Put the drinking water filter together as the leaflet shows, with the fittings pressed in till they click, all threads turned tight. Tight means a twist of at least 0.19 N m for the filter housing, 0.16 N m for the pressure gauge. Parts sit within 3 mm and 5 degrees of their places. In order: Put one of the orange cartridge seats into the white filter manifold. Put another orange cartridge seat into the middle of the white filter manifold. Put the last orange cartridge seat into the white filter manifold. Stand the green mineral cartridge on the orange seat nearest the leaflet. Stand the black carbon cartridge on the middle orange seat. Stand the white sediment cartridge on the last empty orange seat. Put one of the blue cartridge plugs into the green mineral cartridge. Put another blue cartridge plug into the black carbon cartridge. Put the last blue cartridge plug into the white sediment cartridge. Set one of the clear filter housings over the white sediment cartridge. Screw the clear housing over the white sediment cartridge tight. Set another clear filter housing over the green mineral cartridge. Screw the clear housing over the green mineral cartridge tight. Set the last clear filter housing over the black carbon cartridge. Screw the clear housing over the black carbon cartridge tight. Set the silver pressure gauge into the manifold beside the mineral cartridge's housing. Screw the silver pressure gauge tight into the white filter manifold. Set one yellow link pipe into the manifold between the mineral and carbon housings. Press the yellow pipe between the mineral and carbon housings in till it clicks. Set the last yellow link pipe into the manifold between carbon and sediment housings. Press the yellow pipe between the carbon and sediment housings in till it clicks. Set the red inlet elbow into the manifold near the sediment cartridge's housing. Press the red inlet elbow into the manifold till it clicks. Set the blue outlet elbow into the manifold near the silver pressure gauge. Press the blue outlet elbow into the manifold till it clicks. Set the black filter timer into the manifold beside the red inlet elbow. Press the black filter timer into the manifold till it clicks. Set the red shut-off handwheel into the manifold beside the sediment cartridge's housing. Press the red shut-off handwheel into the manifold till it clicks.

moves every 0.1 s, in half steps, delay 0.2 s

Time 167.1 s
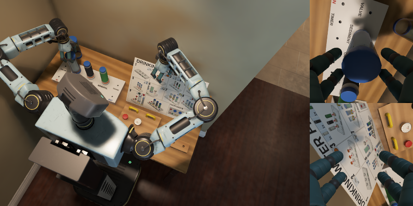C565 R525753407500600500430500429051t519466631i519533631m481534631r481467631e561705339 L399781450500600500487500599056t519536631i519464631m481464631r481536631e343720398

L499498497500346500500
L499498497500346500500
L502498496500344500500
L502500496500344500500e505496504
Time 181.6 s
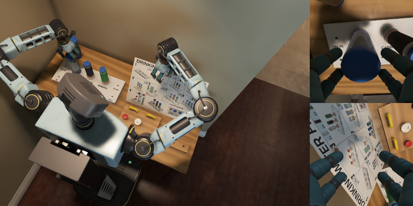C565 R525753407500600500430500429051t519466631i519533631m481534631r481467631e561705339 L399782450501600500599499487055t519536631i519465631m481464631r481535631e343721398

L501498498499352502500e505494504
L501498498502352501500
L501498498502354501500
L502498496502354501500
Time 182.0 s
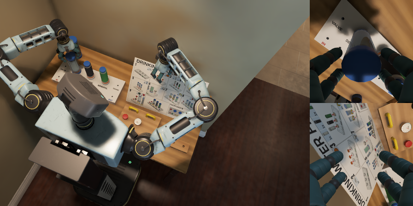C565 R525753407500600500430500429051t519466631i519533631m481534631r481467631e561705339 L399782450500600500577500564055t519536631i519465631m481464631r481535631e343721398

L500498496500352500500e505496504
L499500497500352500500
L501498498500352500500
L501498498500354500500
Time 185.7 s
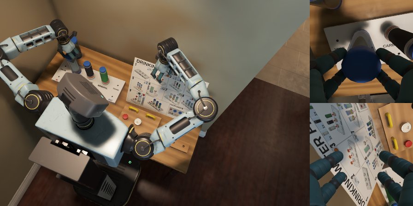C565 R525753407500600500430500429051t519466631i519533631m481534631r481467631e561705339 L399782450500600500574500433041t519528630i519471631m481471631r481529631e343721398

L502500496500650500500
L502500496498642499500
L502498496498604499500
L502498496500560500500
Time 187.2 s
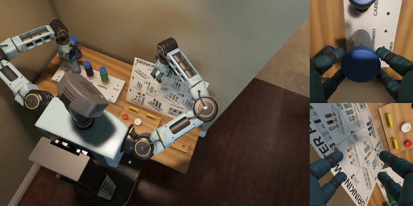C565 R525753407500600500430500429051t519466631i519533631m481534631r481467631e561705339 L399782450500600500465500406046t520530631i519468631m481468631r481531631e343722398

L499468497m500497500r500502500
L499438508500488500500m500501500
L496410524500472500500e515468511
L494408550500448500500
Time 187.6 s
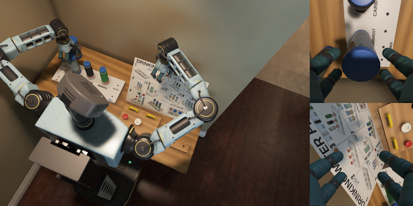C565 R525753407500600500430500429051t519466631i519533631m481534631r481467631e561705339 L399778450500600500466500406060t519538631i519462631m481461631r481538631e343721398

L491428572500424500500
L490458589499408502500
L488480599499398502500
L487492601502396501500
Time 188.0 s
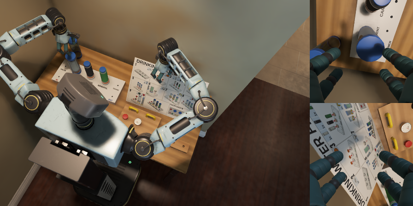C565 R525753407500600500430500429051t519466631i519533631m481534631r481467631e561705339 L398767458501600500494500400060t519538631i519462631m481462631r481538631e348715402

L487498601502394501500
L488518595504400502500e573492547
L490548585504410502500
L492570564504430502500
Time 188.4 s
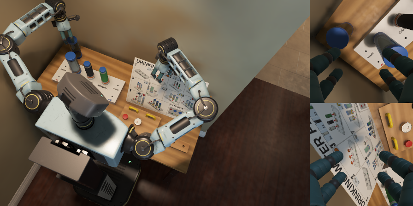C565 R525753407500600500430500429051t519466631i519533631m481534631r481467631e561705339 L396766477501600498556498417060t519538631i519462631m481462631r481538631e359713410

L494576539
L496562515504480502500
L497540503
L497518497502498501500
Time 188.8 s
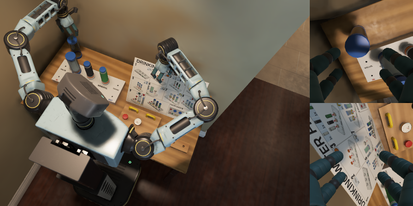C565 R525753407500600500430500429051t519466631i519533631m481534631r481467631e561705339 L395775485500600499577499437060t519538631i519462631m481462631r481538631e366716414

hold
hold
hold
L501512498
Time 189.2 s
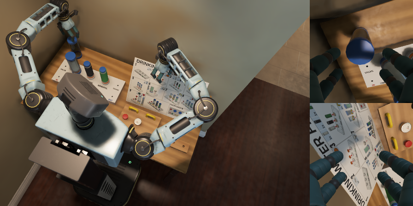C565 R525753407500600500430500429051t519466631i519533631m481534631r481467631e561705339 L395779485500600500578500438060t519538631i519462631m481462631r481538631e365717415

L499526497
L496544498
L496556498
L498556499
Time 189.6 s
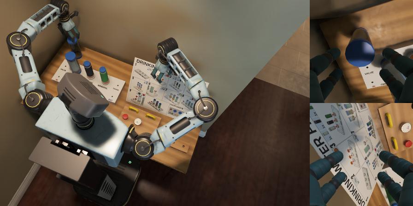C565 R525753407500600500430500429051t519466631i519533631m481534631r481467631e561705339 L394784486500600500578500438060t519538631i519462631m481462631r481538631e365718415

L499548497
L500530496
hold
hold
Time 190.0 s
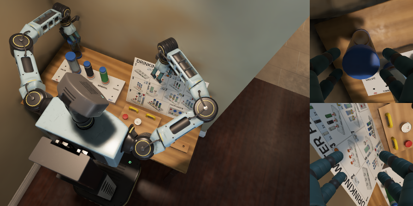C565 R525753407500600500430500429051t519466631i519533631m481534631r481467631e561705339 L394791486500600500578500438060t519538631i519462631m481462631r481538631e366721416

hold
L501498498
hold
hold
hold
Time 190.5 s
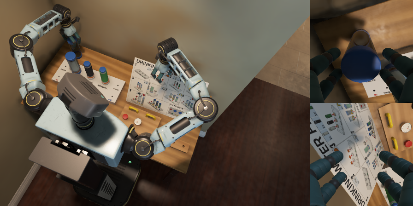C565 R525753407500600500430500429051t519466631i519533631m481534631r481467631e561705339 L394791486500600500578500438060t519538631i519462631m481462631r481538631e366722415

Lt500495501i500505500m500505500r500495500
hold
Lt500495500i500505500m500505500r500495500
Lt500495500i500505500m500505500r500495500
Lt500495500i500505500m500505500r500495500
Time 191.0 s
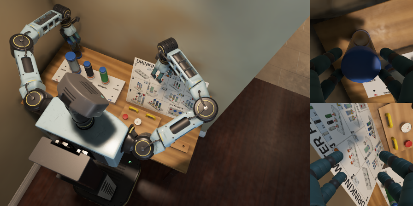C565 R525753407500600500430500429051t519466631i519533631m481534631r481467631e561705339 L394791486500600500578500438051t519533631i519466631m481466631r481534631e366722416

Lt500495500i500505500m500505500r500495500
Lt500495500i500505500m500506500r500495500
Lt500499500i500501500m500501500r500499500
Lt500491498i500513497m500513497r500487497
L501496498t500483495i500526492m500526492r500475492
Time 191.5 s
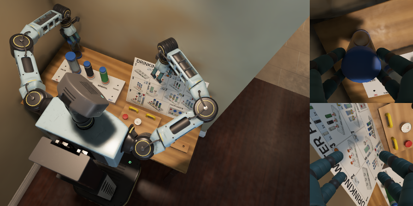C565 R525753407500600500430500429051t519466631i519533631m481534631r481467631e561705339 L394791486500600500578500438043t519529631i519470631m481470632r481529631e366722416

L501480498t500477492i500534487m500535486r500467487
L502458496m500533487
L500428496
L501402494t499480493
L501380492e503456493
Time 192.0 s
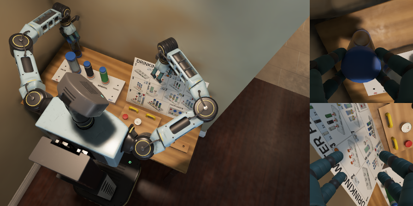C565 R525753407500600500430500429051t519466631i519533631m481534631r481467631e561705339 L394785486500600500578500438039t520526630i519471631m481472631r481527631e365720415

L501366492e508450492
L502360490500496500500e514446493
L506358487500492500500
L513358480500484500500
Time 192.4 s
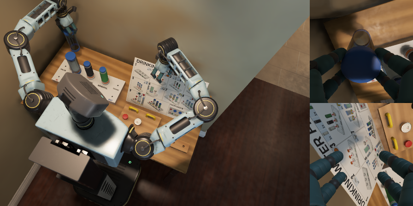C565 R525753407500600500430500429051t519466631i519533631m481534631r481467631e561705339 L394764485500600500579500439039t520526630i519471631m481472631r481527631e365712413

L522362470500474500500
L536370457499458502500
L550382443499440502500
L564404432499422502500
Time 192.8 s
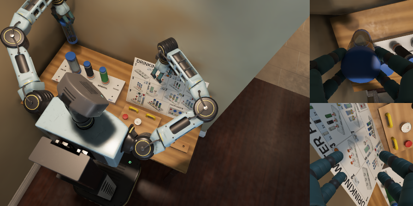C565 R525753407500600500430500429051t519466631i519533631m481534631r481467631e561705339 L397744482501600501586500449039t520526630i519471631m481472631r481527631e367704412

L573426422500410500500
L579452418498404499500
L579472417498400499500e498472484
L579486417498400499500e502472486
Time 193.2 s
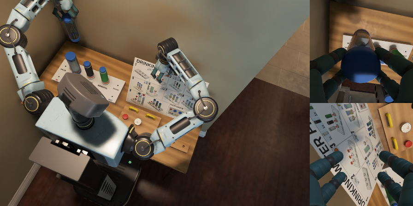C565 R525753407500600500430500429051t519466631i519533631m481534631r481467631e561705339 L408731470500600501600500492039t520526630i519471631m481472631r481527631e367698408

L581494417500398500500e504474486
L582498416498398499500e510474487
L582500416498398499500
L582502416498398499500
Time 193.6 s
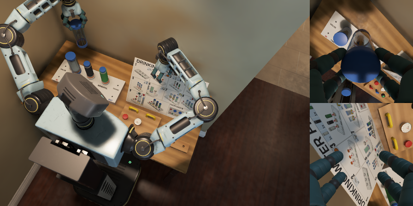C565 R525753407500600500430500429051t519466631i519533631m481534631r481467631e561705339 L422729456499600501585500552039t520526630i519471631m481472631r481527631e367694406

L581500417499398497500
L581500417499398497500
L579504418499400497500e534464486
L574522423498408499500
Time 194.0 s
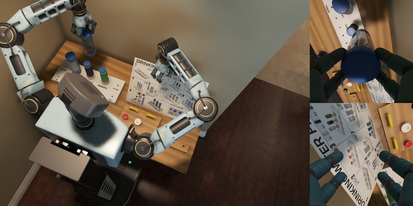C565 R525753407500600500430500429051t519466631i519533631m481534631r481467631e561705339 L433729445500600501550500586039t520526630i519471631m481472631r481527631e370689404

L564544432498420499500
L544556454498444499500
L522558475
L509544489
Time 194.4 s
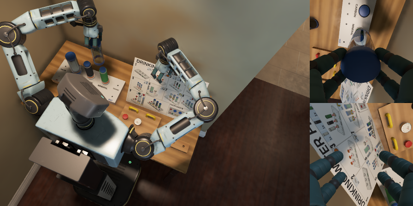C565 R525753406500600500430500429051t519466631i519533631m481534631r481467631e561705339 L444734434499600500507500600039t519526630i519471631m481472631r481527631e374685402

hold
hold
hold
L499498497
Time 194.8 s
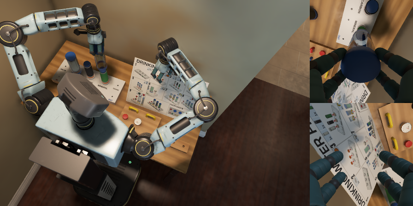C565 R525753407500600500430500429051t519466631i519533631m481534631r481467631e561705339 L445740433500600500501500600039t519526630i519471631m481472631r481527631e375686403

hold
L498506499
L497520501
L497532501
L498536499
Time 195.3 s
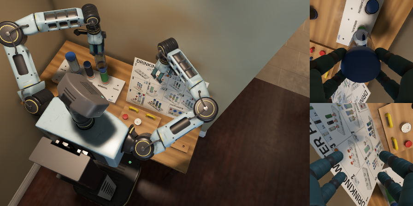C565 R525753407500600500430500429051t519466631i519533631m481534631r481467631e561705339 L445742433500600500502500600039t519526630i519471631m481472631r481527631e374686403

L498542499
L499552497
L499566497t499481494i501533487m501533487r501469488e503514512
L499578497e504520517
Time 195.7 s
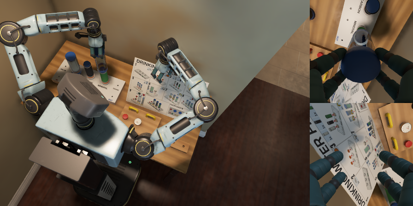C565 R525753407500600500430500429051t519466631i519533631m481534631r481467631e561705339 L445749433500600500502500600039t519526630i519471631m481472631r481527631e374688405

L499584497e500536526
L499588497
L499590497
L499590497e503546528
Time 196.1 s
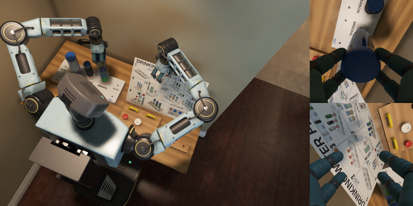C565 R525753407500600500430500429051t519466631i519533631m481534631r481467631e561705339 L445763433500600500502500600039t519526630i519471631m481472631r481527631e374693408

L499582497e502548527
L499566497
L499548497i501533487m501533487r501469488
L499534497i501533487m501533487r501469488
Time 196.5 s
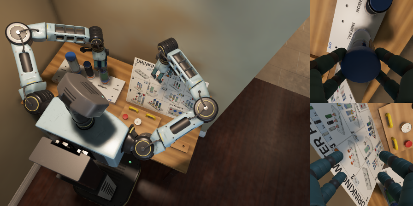C565 R525753407500600500430500429051t519466631i519533631m481534631r481467631e561705339 L445775433500600499501501600039t519526630i519471631m481472631r481527631e374700412

L499522497i501533487m501533487r501469488
L499512497i501533487m501533487r501469488
Li501533487m501533487r501469488
Li501533487m501533487r501469488
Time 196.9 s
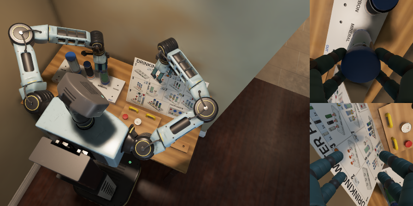C565 R525753407500600500430500429051t519466631i519533631m481534631r481467631e561705339 L445780433500600500502500600039t519526630i519471631m481472631r481527631e375702414

Li501533487m501533487r501469488
Li501533487m501533487r501469488
L501500498500502500500t499483495i501530489m501530489r501472490
L499500497500512500500t499486496i502525491m502525491r502476492
L499500497502530501500t499488497i502522493m502522493r502479494
L499500497502568501500t499489498i502520494m502520494r502482495
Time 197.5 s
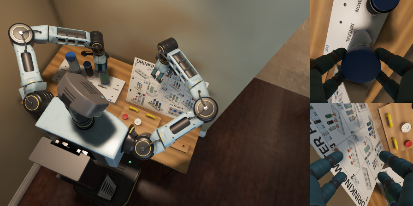C565 R525753407500600500430500429051t519466631i519533631m481534631r481467631e561705339 L445780433500600499502501600039t519527630i519471631m481472631r481527631e375702414

L499500497502604501500t499490498i502518495m502518495r502483495
L498500499500630500500t499491498i502517495m502517495r502484495e496516505
L498500499500642500500i502516496m502516496r502485496
L498500499500646500500t499491498i502515496m502515496r502486496
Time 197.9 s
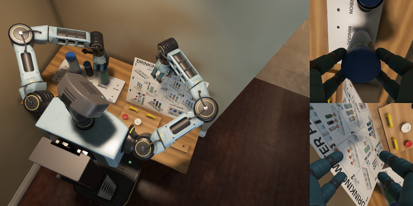C565 R525753407500600500430500429051t519466631i519533631m481534631r481467631e561705339 L445780433500600500548500587040t519528631i519471631m481471631r481528631e374704414

L498500499500646500500t499492498i502514496m502515496r502486496
L498500499500646500500i502514496m502514496r502486496e498516506
L498500499500646500500t499492499i502514497m502514497r502487497
L498500499501648498500i502513497m502514497r502487497
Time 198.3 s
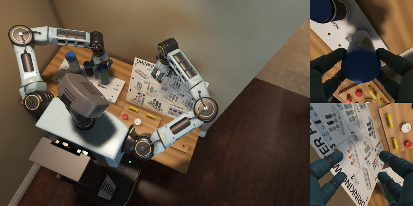C565 R525753407500600500430500429051t519466631i519533631m481534631r481467631e561705339 L445780433500600500597500525040t519528631i519471631m481471631r481528631e373707415

L498500499500648500500i502513497m502514497r502487497e498512504
L498500499500648500500i502513497m502513497r502487497
L498500499500646500500i502513497m502513497r502487497
L498500499500646500500i502513497m502513497r502487497e499508502
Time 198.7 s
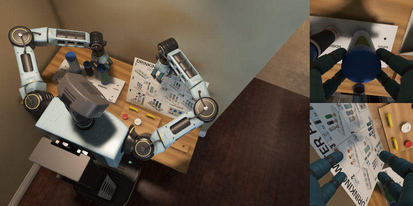C565 R525753407500600500430500429051t519466631i519533631m481534631r481467631e561705339 L445780433500600500584500446041t519528631i519471631m481471631r481528631e372709415

L498500499500646500500i502513497m502513497r502487497
L498500499500648500500i502513497m502513497r502487497
L498500499500648500500i502513497m502513497r502487497
L500500500500648500500i502513497m502513497r502487497e500514504
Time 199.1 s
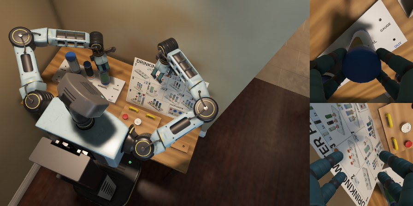C565 R525753406500600500430500429051t519466631i519533631m481534631r481467631e561705339 L445781433500600500518500402041t519528631i519471631m481471631r481528631e372711416

L500500500500646500500i502513497m502513497r502487497
L500500500500646500500i502513497m502513497r502487497e501506503
L498500499500638500500i502513497m502513497r502487497
L498500499500602500500i502513497m502513497r502487497
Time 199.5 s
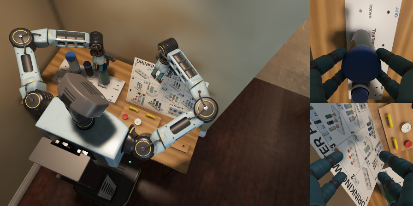C565 R525753406500600500430500429051t519466631i519533631m481534631r481467631e561705339 L445781433500600500449500414041t519528631i519472631m481471631r481528631e371713416

L498500499500558500500i501513497m501513497r501487497
Li501513497m501513497r501487497
Li501513497m501513497r501487497
Li501513497m501513497r501487497
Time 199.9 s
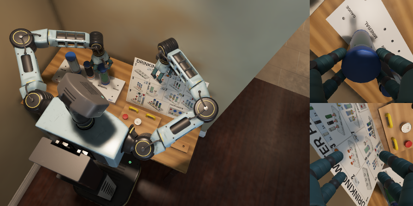C565 R525753407500600500430500429051t519466631i519533631m481534631r481467631e561705339 L445781433500600500412500453041t519528631i519471631m481471631r481528631e371713416

Li501513497m501513497r501487497
Lt500496499i501506499m501507499r501493499
L498500499500498500500t500499500i500499500m500499500r500499500
L499500497500496500500t500502500i500498500m500498500r500502500
L499500497500494500500t500504500i500496500m500496500r500504500
L499500497500468500500t500507500i500494500m500494500r500507500
